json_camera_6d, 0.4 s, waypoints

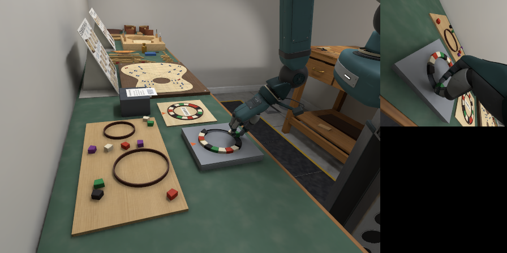R 154 21 734, -18 69 70, -93 12 -36, 6, tips 15 31 124, 16 59 125, 6 44 65. Base. Camera 429, 6 -86 -51
{"arm": {"position": [0.154, 0.021, 0.734], "rotation": [0.328, 0.711, -0.622, -0.927, 0.116, -0.355], "gripper": 0.006, "thumb": [0.015, 0.031, 0.124], "index": [0.016, 0.059, 0.125], "middle": [0.006, 0.044, 0.065]}, "base": [0.000, 0.000, 0.000]}

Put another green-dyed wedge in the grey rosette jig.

{"arm": {"position": [0.154, 0.025, 0.738], "rotation": [0.330, 0.709, -0.623, -0.927, 0.117, -0.357], "gripper": 0.000, "thumb": [0.015, 0.033, 0.124], "index": [0.016, 0.058, 0.125], "middle": [0.006, 0.044, 0.064]}, "base": [0.000, 0.000, 0.000]}
